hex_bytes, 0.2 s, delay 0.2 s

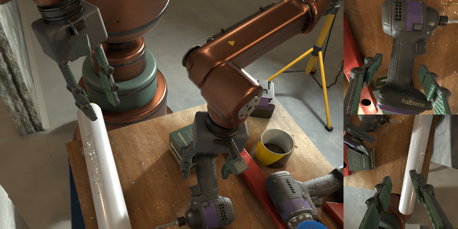R -124 477 451, 19 98 -8, -73 8 -67, 40. L 92 660 418, -6 99 8, -100 -6 -3, 77. Camera 731, 2 75 66, 100 -2 0

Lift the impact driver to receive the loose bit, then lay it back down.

800800800800800800B5B7FF80C5F8800800800628
